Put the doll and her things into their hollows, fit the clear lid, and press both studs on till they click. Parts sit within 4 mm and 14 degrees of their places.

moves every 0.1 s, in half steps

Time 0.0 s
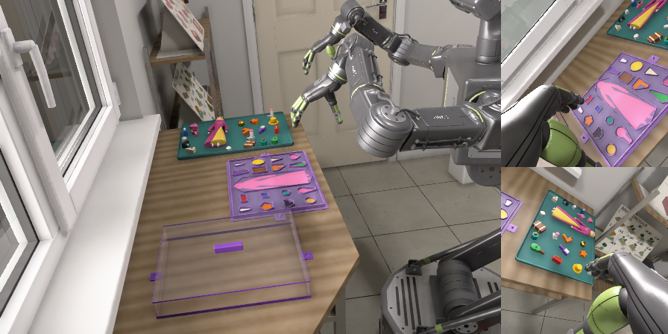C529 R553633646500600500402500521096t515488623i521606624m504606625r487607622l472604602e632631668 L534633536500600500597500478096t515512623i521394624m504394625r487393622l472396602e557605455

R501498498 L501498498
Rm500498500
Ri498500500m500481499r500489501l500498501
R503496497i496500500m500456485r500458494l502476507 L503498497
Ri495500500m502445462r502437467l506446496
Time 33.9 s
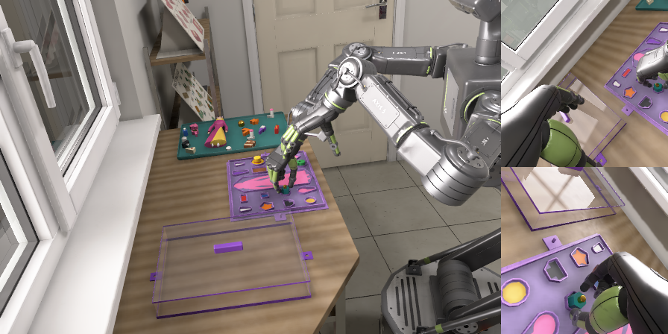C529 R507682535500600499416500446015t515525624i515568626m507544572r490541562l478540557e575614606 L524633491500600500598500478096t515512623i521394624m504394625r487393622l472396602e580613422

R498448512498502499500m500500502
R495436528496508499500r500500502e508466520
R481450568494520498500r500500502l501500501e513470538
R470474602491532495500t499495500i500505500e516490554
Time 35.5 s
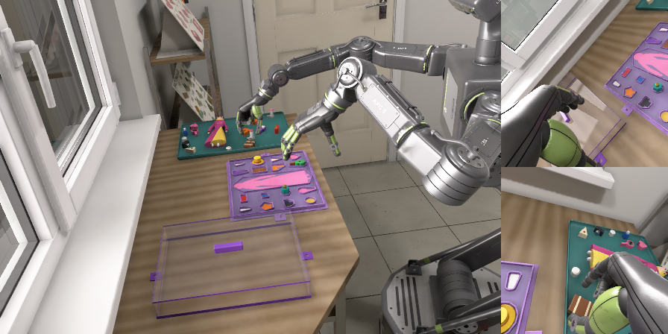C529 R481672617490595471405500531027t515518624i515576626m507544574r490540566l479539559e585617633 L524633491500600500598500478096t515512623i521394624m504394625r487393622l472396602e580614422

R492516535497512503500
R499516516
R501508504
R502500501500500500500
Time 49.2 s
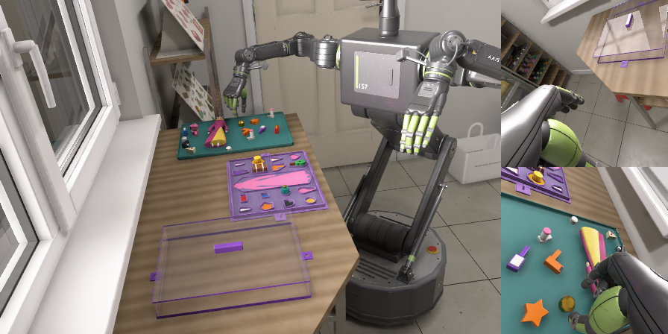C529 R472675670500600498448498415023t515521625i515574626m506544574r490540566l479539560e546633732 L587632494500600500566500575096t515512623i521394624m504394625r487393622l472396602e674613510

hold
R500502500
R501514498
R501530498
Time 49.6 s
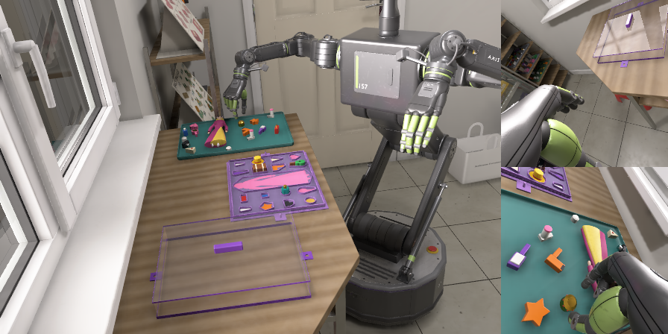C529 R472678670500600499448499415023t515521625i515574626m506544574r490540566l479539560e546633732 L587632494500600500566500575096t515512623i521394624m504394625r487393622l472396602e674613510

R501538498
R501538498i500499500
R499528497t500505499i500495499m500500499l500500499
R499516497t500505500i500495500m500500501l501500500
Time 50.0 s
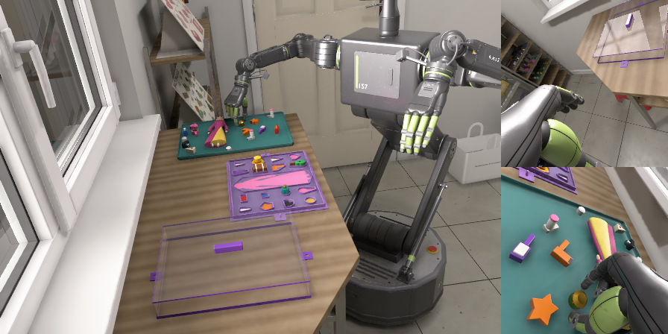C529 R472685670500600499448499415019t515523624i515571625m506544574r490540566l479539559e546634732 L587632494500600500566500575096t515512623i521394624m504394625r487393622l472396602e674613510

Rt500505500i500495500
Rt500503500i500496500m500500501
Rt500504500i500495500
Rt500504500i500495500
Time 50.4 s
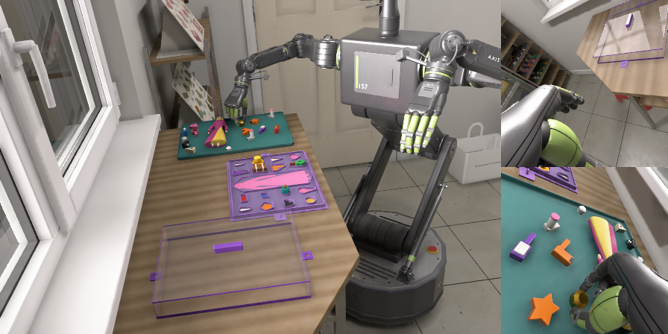C529 R472686670500600499448498415013t516527624i516566626m506543575r490540566l479539560e546634732 L587632494500600500566500575096t515512623i521394624m504394625r487393622l472396602e674613510

Ri500495500
R500500500t500503499i500497499m500500499
Rt500507498i501493498m500500497r500500498l500501498
R500498500t500511497i501489497r500500497l500500497
R501486498i501490497m500500497r500500497e500502500
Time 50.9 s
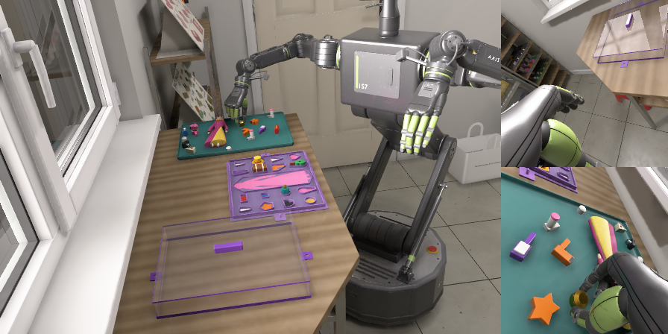C529 R472686670500600499448498415011t515528624i515565625m506544572r490540564l479539558e546634732 L587632494500600500566500575096t515512623i521394624m504394625r487393622l472396602e674613510

R499470497t501512497i502489497m500500497r500500497l501500497
R500446494i502489497m500500497r500500497
R502430482m500500497r500500497l501501498e488490498
R508442444m500500497r500500497l500500498
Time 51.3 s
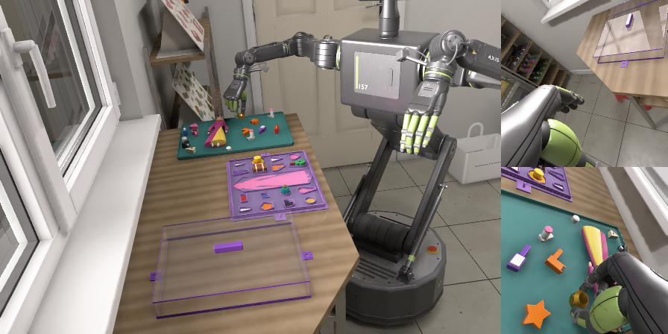C529 R472675669499600499448498415011t515528624i516564625m506544569r490540560l479539555e545632732 L587632495500600500566500575096t515512623i521394624m504394625r487393622l472396602e674613510

R515466404500498500500
R521486381m500500497r500501497l500500498
R523496377500498500500e418482473
R525498375500498500500m500500497l500501499e409486463
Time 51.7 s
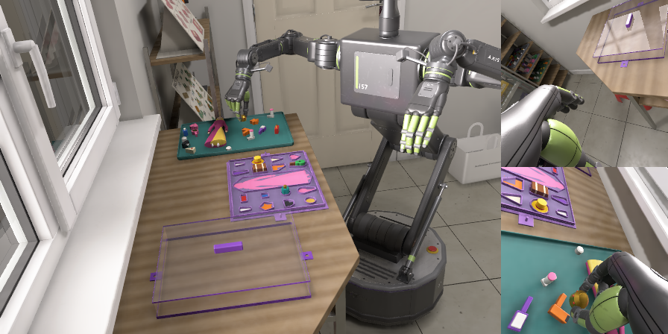C529 R476671645500600499449499414011t515528624i516564625m506544565r491541557l479540552e531628729 L587632494500600500566500575096t515512623i521394624m504394625r487393622l472396602e674613510

R526498380500498500500e406488454
R530498379500498500500m500501498r499501499l500501499e400482441
R531498382500498500500e400478428
R534500381498498499500e401482412
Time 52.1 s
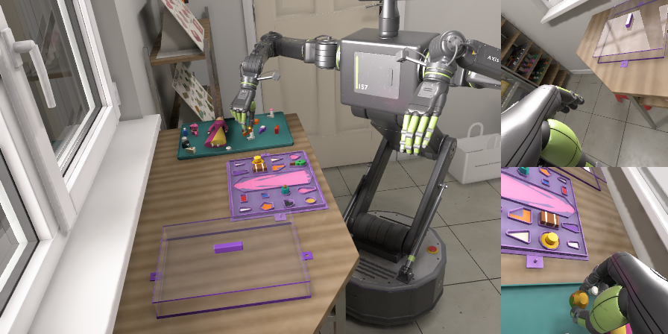C529 R482671620500600500451500413011t515528624i516564625m506545563r490541556l478541551e509624716 L587633494500600500566500575096t515512623i521394624m504394625r487393622l472396602e674613510

R534498381498498499500r500502499l500501499
R538498382500498500500
R539498384
R543498386498498499500e440480372
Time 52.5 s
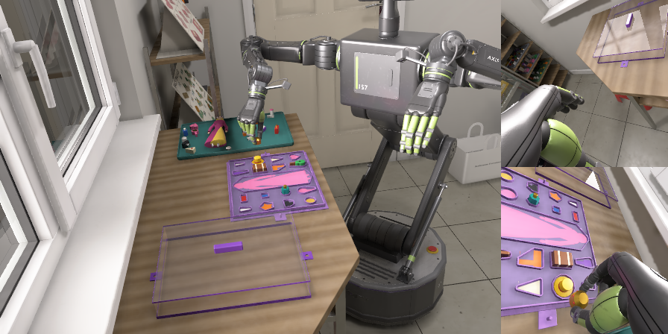C529 R490671594500600500452500412011t515528624i516564625m506545563r490543556l478542550e489621691 L587632494500600500566500575096t515512623i521394624m504394625r487393622l472396602e674613510

R545498386498496499500e452480366
R547496387e466484364
R551498386499498502500e478488360
R552498391499498502500e493490365
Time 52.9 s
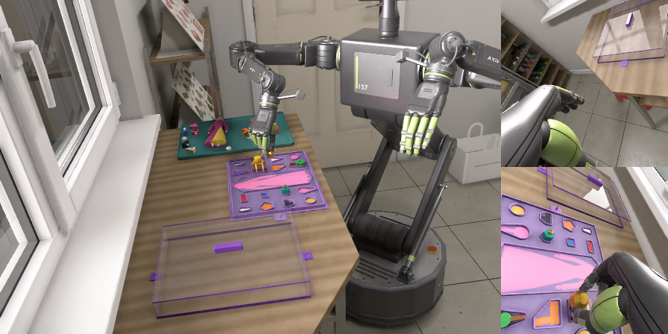C529 R500671569500600500454500411011t515528624i516564625m506545563r490543556l478542550e481617662 L587633494500600500566499575096t515512623i521394624m504394625r487393622l472396602e674613510

R553496391
R557498395498498499500
R561494394498496499500
R562498396e536496381
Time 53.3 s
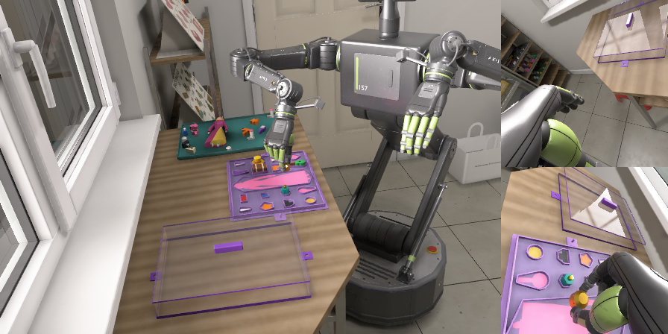C529 R513671542501600500456501410011t515528624i516564625m506545563r490543556l478542550e486616627 L587632494500600500566500575096t515512623i521394624m504394625r487393622l472396602e674614510

R562502398497498501500e544496388
R558508410497498501500
R550522428
R529534457498498499500
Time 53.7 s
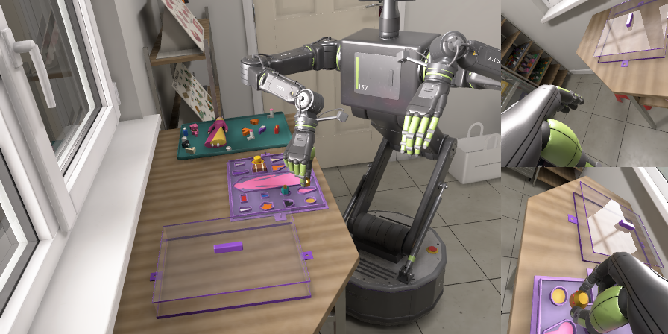C529 R524673524501600500457500410011t515528624i516564625m506545563r490543556l478542550e493618612 L587633494500600500566500575096t515512623i521394624m504394625r487393622l472396602e674613510

R511544485
R500534500
R499518504
hold
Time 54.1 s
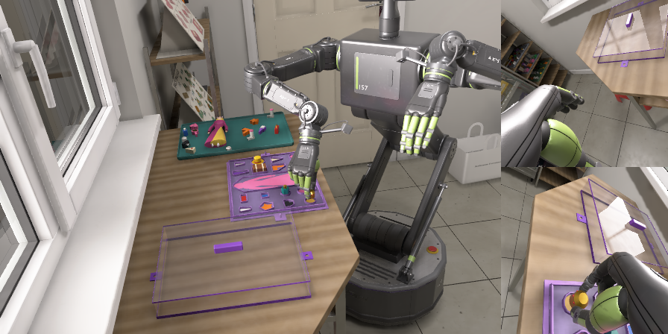C529 R525681522501600500457500410011t515528624i516564625m506545563r490543556l478542550e494622610 L587633494500600500566500575096t515512623i521394624m504394625r487393622l472396602e674613510

R501500503
hold
hold
R497502503
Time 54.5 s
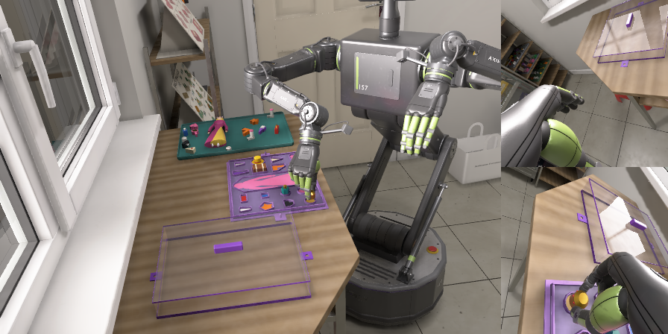C529 R526681522501600499457500409011t515528624i516564625m506545563r490543556l478542550e495622610 L587633494500600500566500575096t515512623i521394624m504394625r487393622l472396602e674613510

R497506503
R499508504
R501508503
R501510503
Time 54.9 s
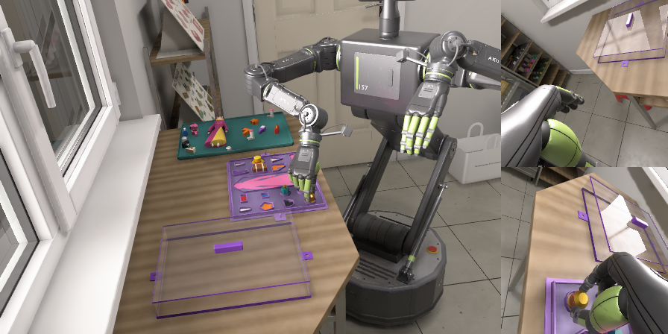C529 R525683522501600499457500410011t515528624i516564625m506545563r490543556l478542550e494624610 L587633494500600500566500575096t515512623i521394624m504394625r487393622l472396602e674613510

R499508502t502509498i501492498
Rt500503499i500497499
Rt500499500i500501500
Rt499497500i500503500
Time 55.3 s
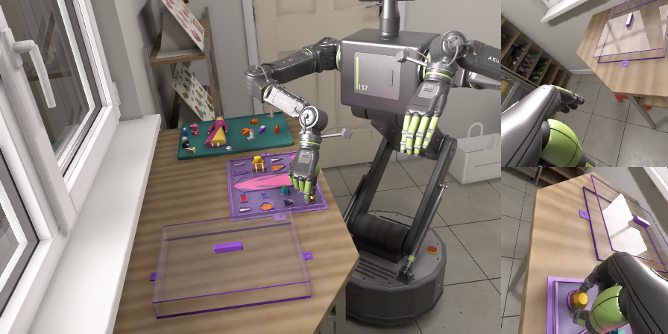C529 R525684522501600499457500410013t516527624i515565625m506545563r490543556l478542550e495624610 L587633494500600500566500575096t515512623i521394624m504394625r487393622l472396602e674613510

Rt499496500i500505500
Rt500496500
Rt500498500
Rt500499500m500499505r500499502l500499501
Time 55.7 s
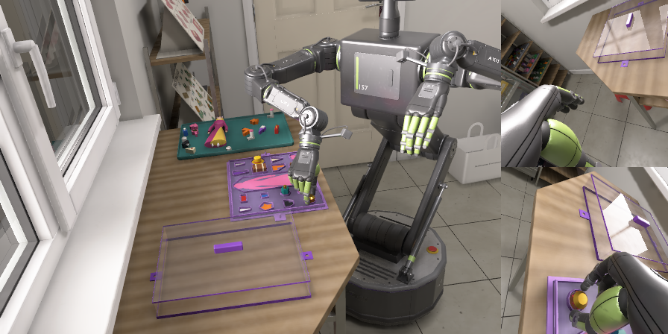C529 R525684522501600499457500410019t515523624i515570625m506545563r490543555l478542550e495624610 L587633494500600500566500575096t515512623i521394624m504394625r487393622l472396602e674613510

R501496503i500501500m500498507r500498506l501498505
R501484503m500499508r500498504l500498504
R499468504m500500506r500497504l501499506e498478499
R494446511m500501504r500499505e495464509 Le500498500
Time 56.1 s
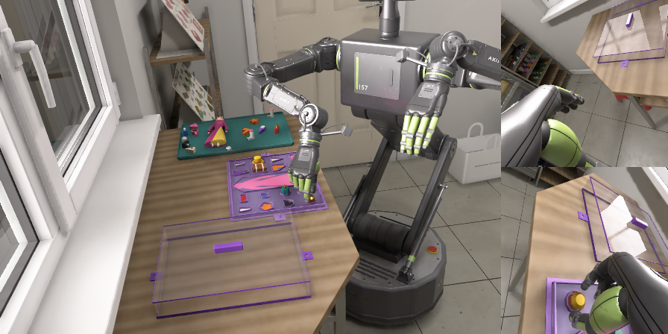C529 R525681522501600499457500409019t515523624i515571625m506543571r490540561l478539555e494622610 L587633494500600500566500575096t515512623i521394624m504394625r487393622l472396602e674613510

R487434525500498500500m500500502l501500504
R469450559500496500500m500500502r500501503l500500502
R454474594500494500500t500496500i500504500r500500502
R447490613500492500500e452490612
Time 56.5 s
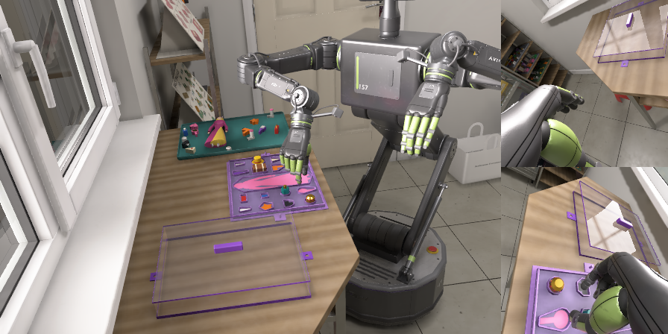C529 R519672534500600499460499408020t515522624i515572625m506543574r490540565l479539559e487617623 L587633494500600500566500575096t515512623i521394624m504394625r487393622l472396602e674613510

R449496614500492500500
R453498615502492501500
R454498617502492501500
R457498621501492498500
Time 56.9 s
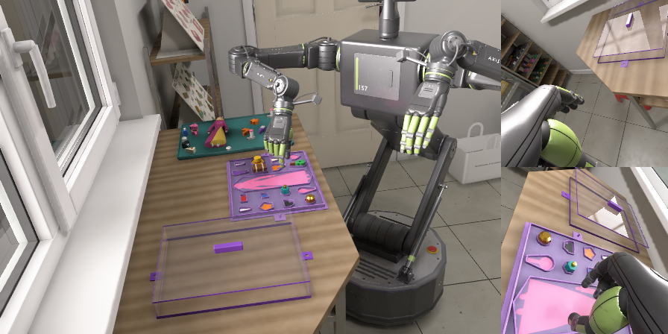C529 R509671559500600499465499406025t515519624i515575625m506543574r490540566l478539559e481617651 L587632494500600500566500575096t515512623i521394624m504394625r487393622l472396602e674614510

R460500619501492498500e507504644
R462498618502492501500e520502642
R466498619502492501500
R468498620501492498500
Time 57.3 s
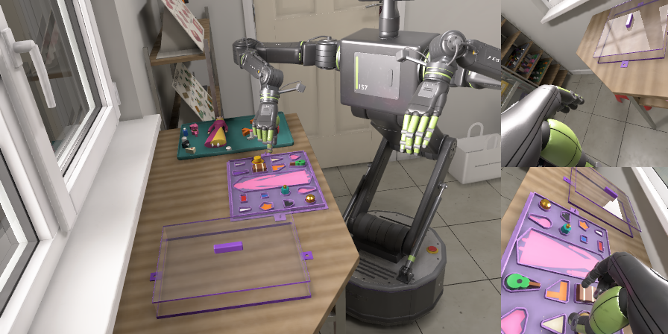C529 R501671585500600499471499404025t515519624i515575625m506543574r490540566l478539559e485619683 L587632494500600500566500575096t515512623i521394624m504394625r487393622l472396602e674613510

R471500619501494498500
R472498621502494501500
R476500623502492501500
R476500621500492500500
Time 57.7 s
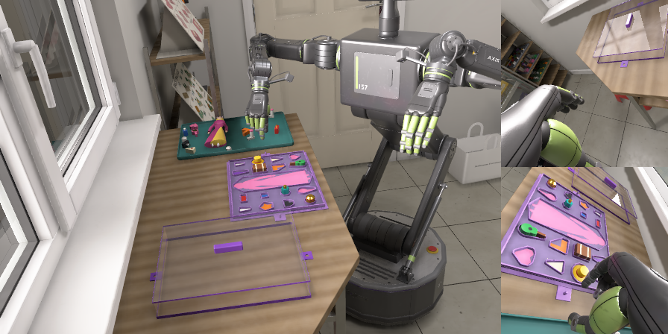C529 R495671611500600499476499403025t515519624i515575625m506543574r490540566l478539559e504623711 L587632494500600500566500575096t515512623i521394624m504394625r487393622l472396602e674613510

R478498621500492500500e614526589
R480498622502492501500e613530572
R480500622502492501500e611526559
R481500625502492501500e602520541
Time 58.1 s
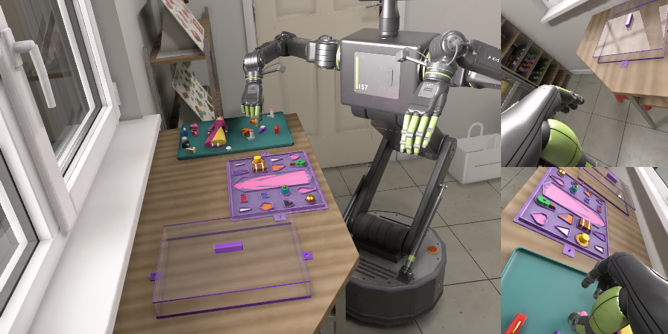C529 R490671638499600498481498402025t515519624i515575625m506543574r490540566l478539559e529629728 L587632494500600500566500575096t515512623i521394624m504394625r487393622l472396602e674613510

R485498619503492499500e591520531
R486500616503492499500e576520519
R488502604502492501500
R491508583502494501500
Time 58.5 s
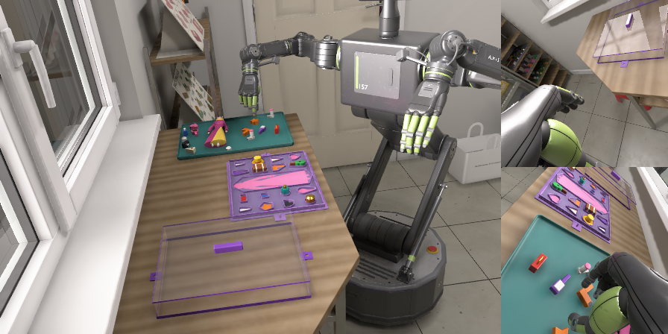C529 R488671663499600498487498401025t515519624i515575625m506543574r490540566l478539559e547633733 L587632494500600500566500575096t515512623i521394624m504394625r487393622l472396602e674613510

R493514563502496501500
R494518536503496499500
R497516514
R499510502
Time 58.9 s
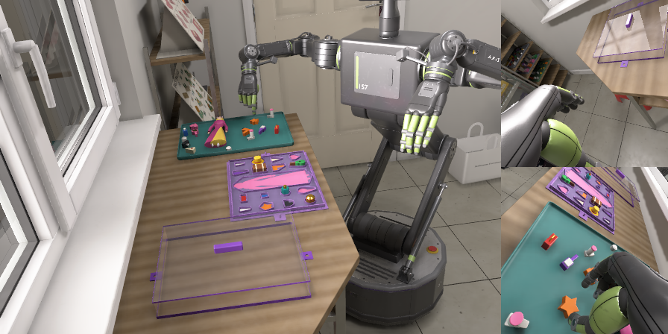C529 R487675672499600499489499401025t515519624i515575625m506543574r490540566l478539559e551634733 L587632495500600500566500575096t515512623i521394624m504394625r487393622l472396602e674613510

hold
hold
R499498497
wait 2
R499498497
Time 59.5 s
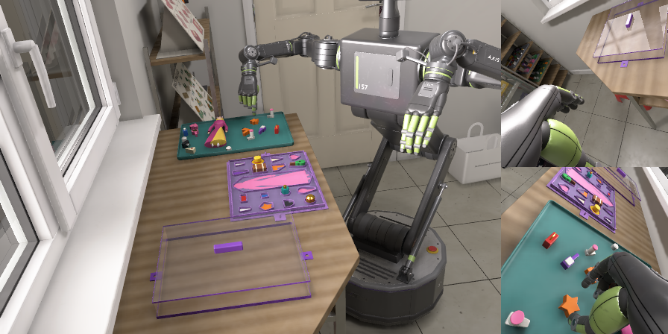C529 R487675672499600499489499401025t515519624i515575625m506543574r490540566l478539559e551634733 L587632494500600500566500575096t515512623i521394624m504394625r487393622l472396602e674613510

R498500493
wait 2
R500498500
hold
R500504500
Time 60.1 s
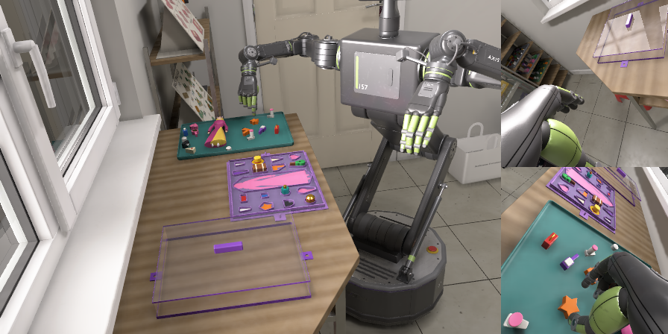C529 R487675671499600499489499401025t515519624i515575625m506543574r490540566l478539559e551634733 L587632494500600500566500575096t515512623i521394624m504394625r487393622l472396602e674613510

R501520498
R501534498
R500538500e503518497
R500536500t500502500i500499500e503518497
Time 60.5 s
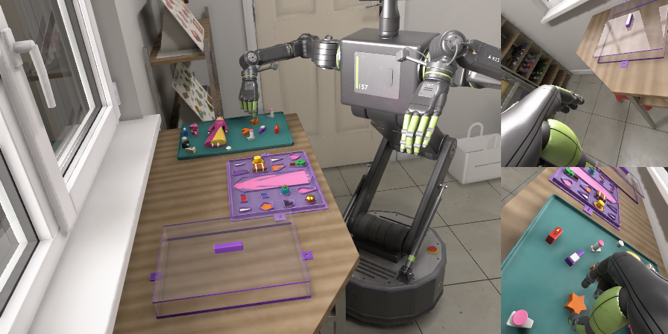C529 R487682672500600499489499401025t515519624i515575625m506543574r490540566l478539559e551636733 L587632494500600500566500575096t515512623i521394624m504394625r487393622l472396602e674613510

R501526498t500507499i500495499m500500499r500500499e504508499
R501516498t500505500i500495500m499500500r500501500
Rt500504500
Rt500502501i500497501r500500501
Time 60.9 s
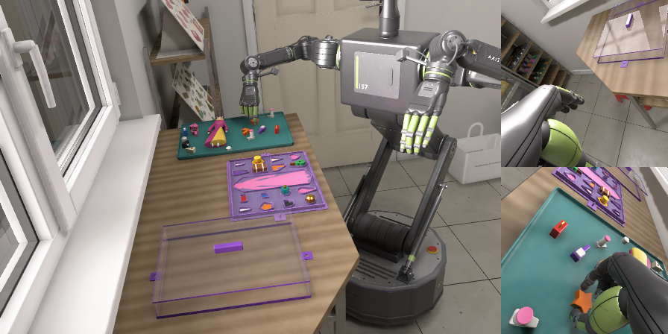C529 R487686671499600499489499401017t515525624i516571625m506543574r490540566l478539559e552637733 L587632494500600500566500575096t515512623i521394624m504394625r487393622l472396602e674613510

Rt500503500i500496500
Rt500504500i500495500m501500500
Rt500505500i500494500
Rt500502499i500497499r500500499
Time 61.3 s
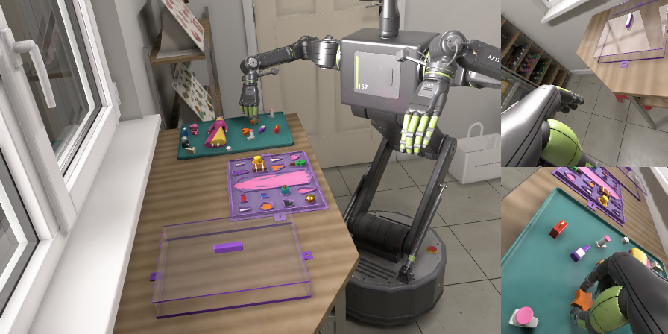C529 R487686671499600499489499401014t515527625i515568626m507543574r490540566l478539559e552637733 L587632494500600500566500575096t515512623i521394624m504394625r487393622l472396602e674613510

Rt500506498i500493498m500500498r500500497l501500498
R500496500m500500497
R498484499t501508498i501493498m500500497r500500497l501500497
R499466497m500500497r500500497
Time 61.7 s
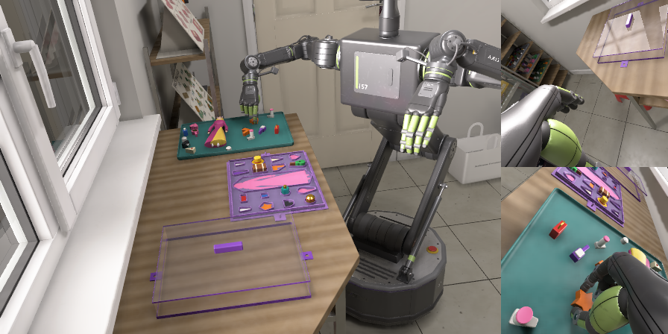C529 R487685672499600499489499401013t515527624i515567625m507543571r490540563l479539557e552636733 L587632494500600500566500575096t515512623i521394624m504394625r487393622l472396602e674613510

R500442494m500500497r500500497l500500498
R501432477t500508499i500492499m500500497r500500497l500500498
R504448438500498500500i501492498m500500497r500500497l500500498
R506470401500496500500t500509498i501491498m500500497l500501498e438490490
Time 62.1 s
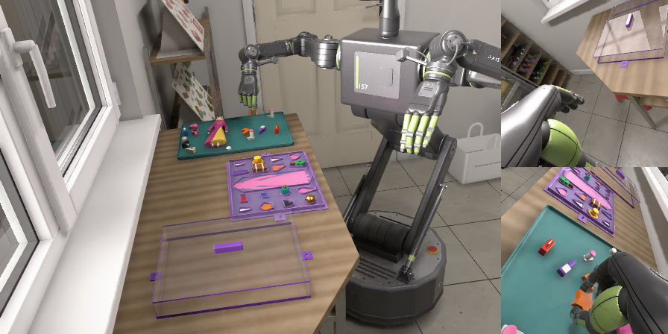C529 R488673666499600499490499401013t515527624i515567626m507543568r491540560l479539554e548633733 L587632495500600500566500575096t515512623i521394624m504394625r487393622l472396602e674613510

R506486382500496500500m500500497r500501498l500501498
R505496379500496500500t501510498i501491498m500500497l500501498
R507500380500496500500t501511497i501489497m500501498r499501498
R507500380498496499500t501512497l500501499
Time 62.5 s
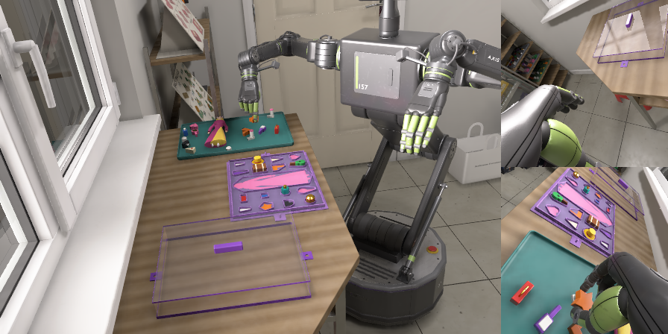C529 R489671640500600500493500400012t515528624i515566625m507544564r490541558l479541552e528628727 L587632494500600500566500575096t515512623i521394624m504394625r487393622l472396602e674613510

R507500380498496499500m500501499r499501499l500501499
R506500382499496502500
R507498380499496502500
R507498380497496501500r500502499
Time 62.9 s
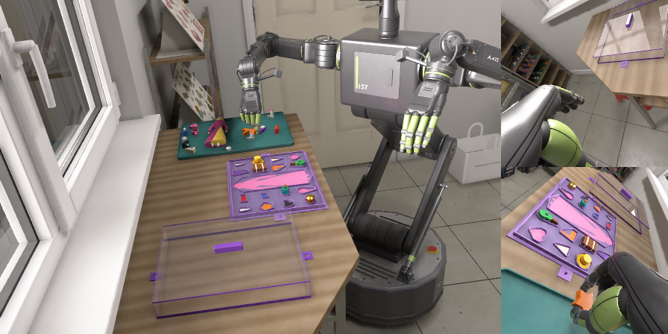C529 R490671614500600500496500400013t515528624i515566625m507545563r490541557l478542551e505623712 L587632494500600500566500575096t515512623i521394624m504394625r487393622l472396602e674613510

R506498382498496499500
R506498382500496500500
R505498384499496502500e440480385
R505500384
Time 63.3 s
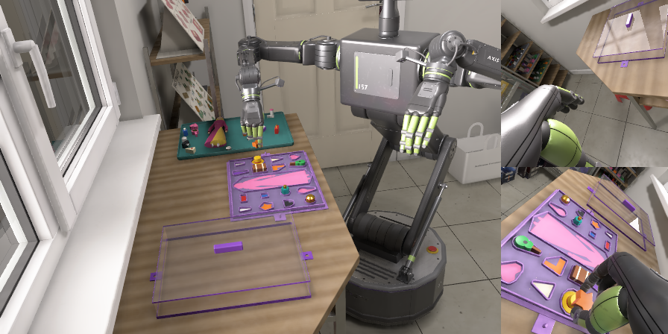C529 R492671588501600500500500400013t515528624i515566625m507545563r490543556l478542551e488620688 L587632494500600500566500575096t515512623i521394624m504394625r487393622l472396602e674613510

R505498384497498501500
R506498382499496502500
R505496384499496502500
R505498384497496501500e493490382
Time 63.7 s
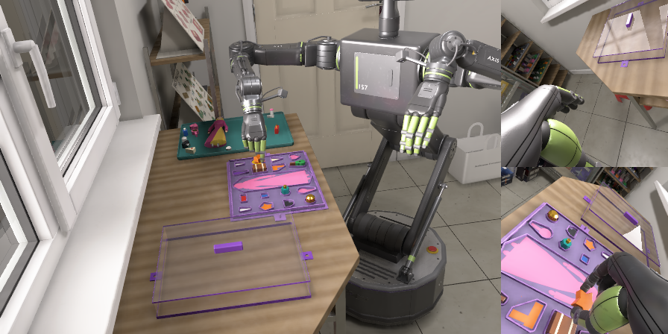C529 R493671562500600500503500400013t515528624i515566625m507545563r490543556l478542551e481617662 L587633494500600500566500575096t515512623i521394624m504394625r487393622l472396602e674613510

R505498384497496501500
R505496386499496502500
R505496384500496500500
R504500389497496501500
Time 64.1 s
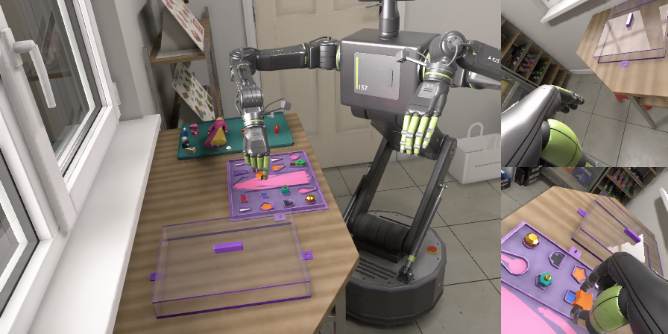C529 R494671536501600500506500400013t515528624i515566625m507545563r490543556l478542551e483617636 L587633494500600500566500575096t515512623i521394624m504394625r487393622l472396602e674613510

R503512402497496501500
R503524423
R499538460e521520456
R496542488
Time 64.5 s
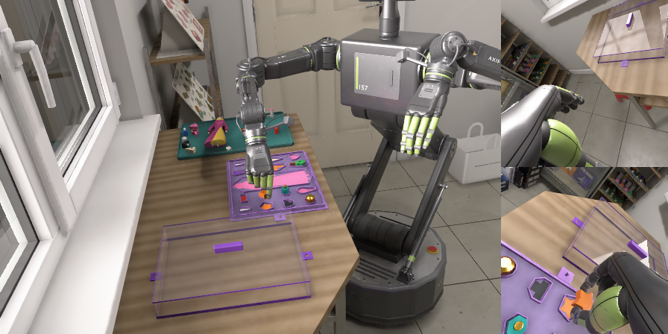C529 R495676519501600500508500400013t515528624i515566625m507545563r490543556l478542551e489621619 L587633494500600500566500575096t515512623i521394624m504394625r487393622l472396602e674613510

R495530503
R499516504
hold
hold
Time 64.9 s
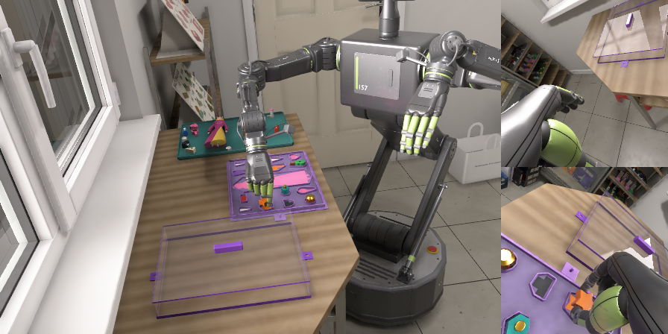C529 R495681519500600499508499400013t515528624i515566625m507545563r490543556l478542551e489623618 L587632494500600500566500575096t515512623i521394624m504394625r487393622l472396602e674613510

hold
hold
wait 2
R498496506
R500496506
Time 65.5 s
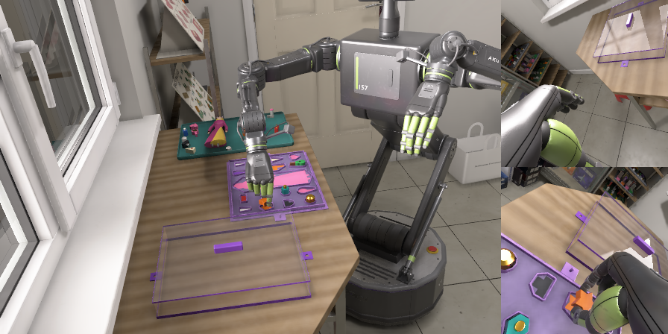C529 R495681519500600499508499400013t515528624i515566625m507545563r490543556l478542551e489623619 L587633494500600500566500575096t515512623i521394624m504394625r487393622l472396602e674613511

hold
hold
hold
R501502504500498500500
R503504505
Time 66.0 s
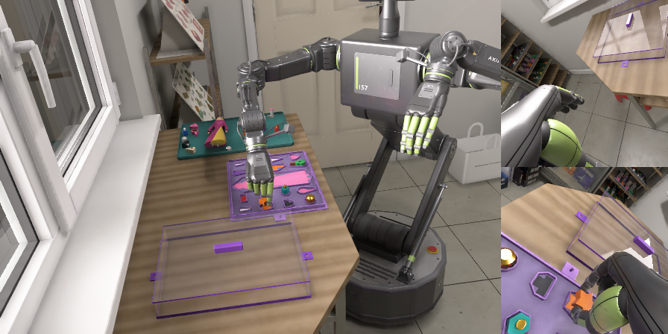C529 R495681519500600499508499400013t515528624i515566625m507545563r490543556l478542551e489623619 L587633494500600500566500575096t515512623i521394624m504394625r487393622l472396602e674613510

R503508505500498500500
R501510504
R501508503
R501506503t500509498i502491498
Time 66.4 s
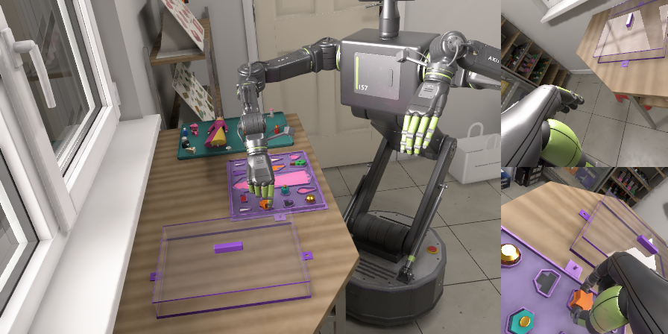C529 R495683520500600499509499400013t515528624i515566625m507545563r490543556l478542551e489625619 L587633494500600500566500575096t515512623i521394624m504394625r487393622l472396602e674613510

R501504503t500503499i501497499
Rt500499500i500501500
Rt500497500i499503500
Rt500495500i499505500
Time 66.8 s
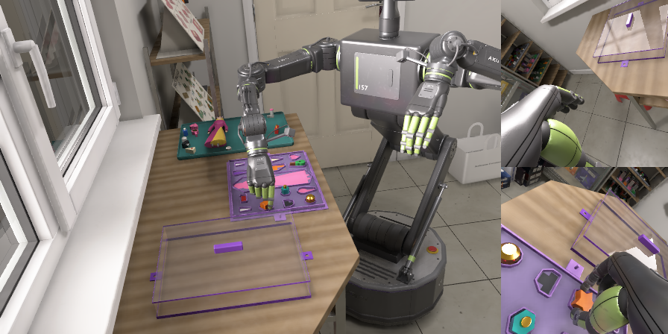C529 R495684520500600499509499400016t515526624i515568625m507545563r490543556l478542551e489625619 L587633494500600500566500575096t515512623i521394624m504394625r487393622l472396602e674613510

Ri500504500
Rm500499502r500499502l500499501
Rm500499506r500497503l500499504
R499494502r500497503l500499503
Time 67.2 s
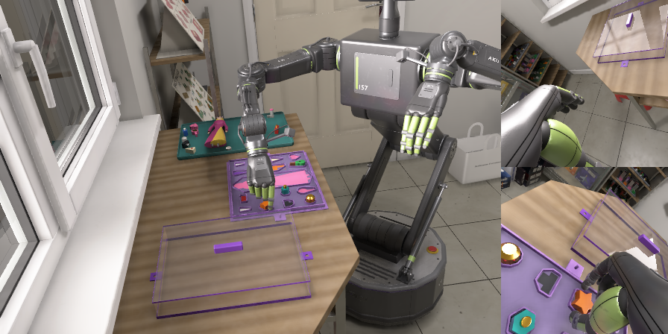C529 R495684520500600499509499400021t514522624i515572625m507544565r490542558l478541552e489625619 L587633494500600500566500575096t515512623i521394624m504394625r487393622l472396602e674613510

R499484502m500500504r500498503l500500503
R499468504m500500503
R496446513500504500500m499500504r500500502
R490432530500510500500m499500504r500500502l501500502e486458529
